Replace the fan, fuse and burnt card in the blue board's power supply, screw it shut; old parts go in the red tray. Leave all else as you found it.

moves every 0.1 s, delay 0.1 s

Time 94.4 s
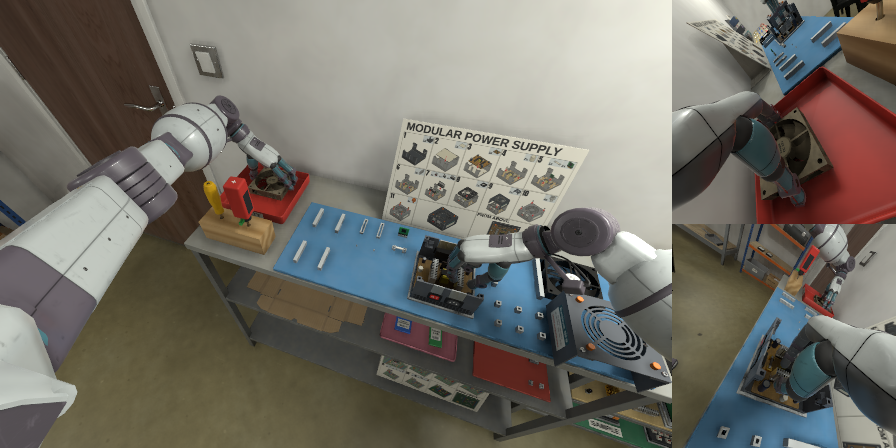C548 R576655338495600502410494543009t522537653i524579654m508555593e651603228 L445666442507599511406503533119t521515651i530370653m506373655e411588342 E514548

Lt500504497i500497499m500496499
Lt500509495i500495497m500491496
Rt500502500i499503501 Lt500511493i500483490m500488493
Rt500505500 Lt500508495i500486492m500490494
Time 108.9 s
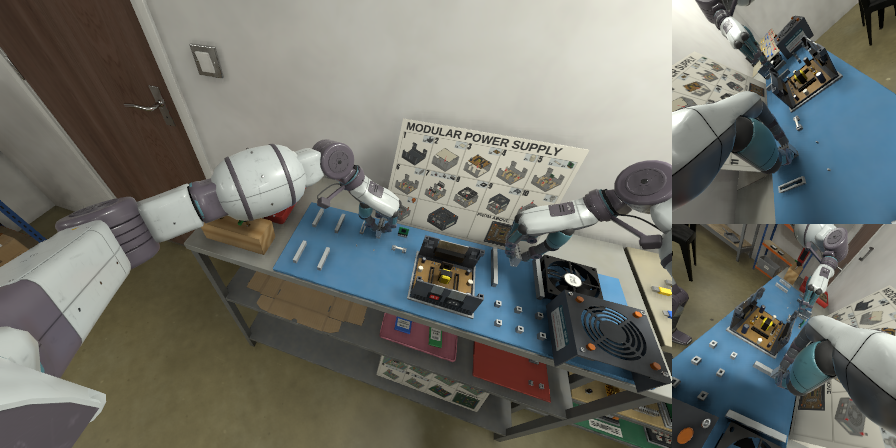C548 R611646351500600500406500534000t522545653i524575654m509556578e652596236 L529658382510599514403507525000t523456652i524427654m509445579e402604331 E514548

L499500498499496500500
L500500501494497502500
L501500505489498503500
L502500507486498504500
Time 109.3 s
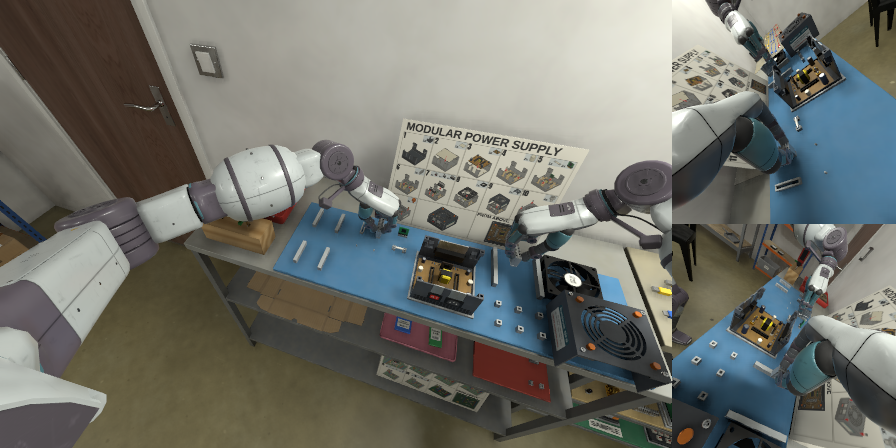C548 R611646351500600500406500534000t522545653i524575654m509556578e653596236 L529658382508599507402507519000t522456652i524428654m509445579e403604332 E514548

L502501507487498504500
L502501505491503504500
L501501503496509502500e516494509
L501499501498512501500
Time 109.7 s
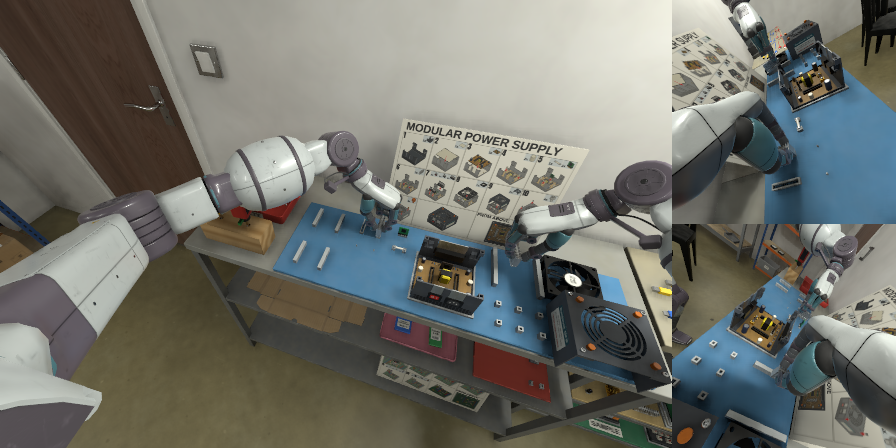C548 R611646351500600500406500534000t522545653i524575654m509556578e652596236 L530659383504600493403505523000t522456652i524428654m509445579e411603335 E514548

L500500500499510501500
L501501500500503501500
L500501500501496500500
L499501500501495500500
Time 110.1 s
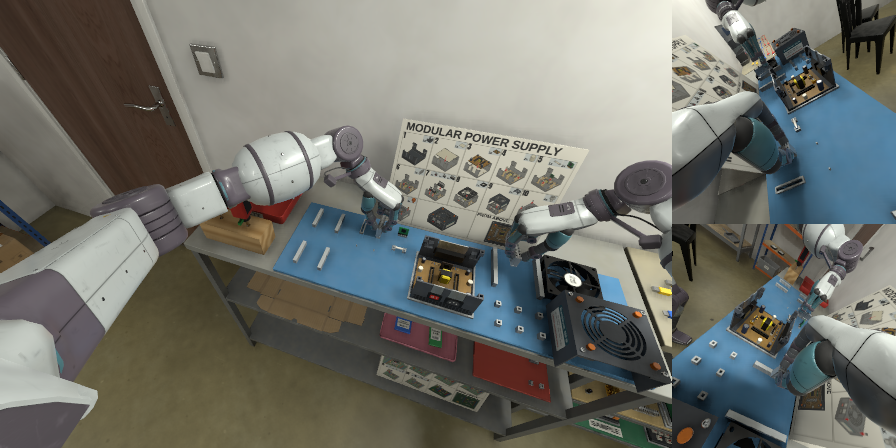C548 R611646351500600500406500534000t522545653i524575654m509556578e652596236 L530659383503600493404504528000t523456652i524428654m509445579e413602336 E514548

hold
L500500500
hold
hold
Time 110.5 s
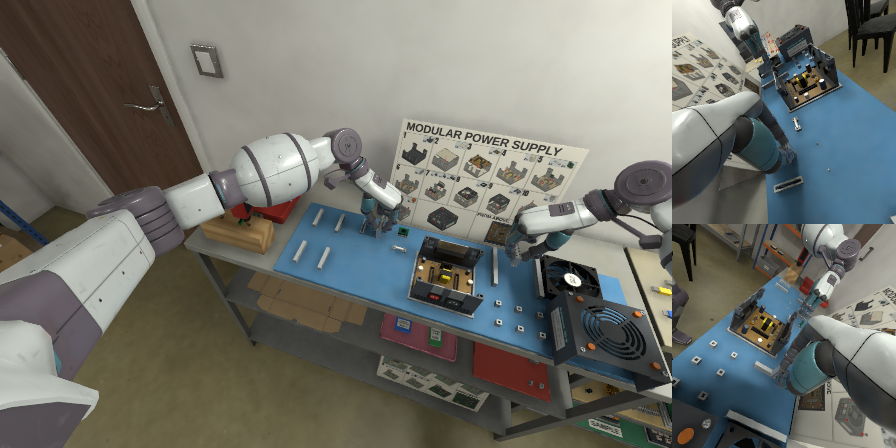C548 R611646351500600500406500534000t522545653i524575654m509556578e652596236 L530659383503600494404504526000t523456652i524428654m509445579e412602336 E514548

hold
L499500500500500499500t503484495i503515495
Lt501495499i501505499
L500501500500500500500t500501500i499500500
Li499500500
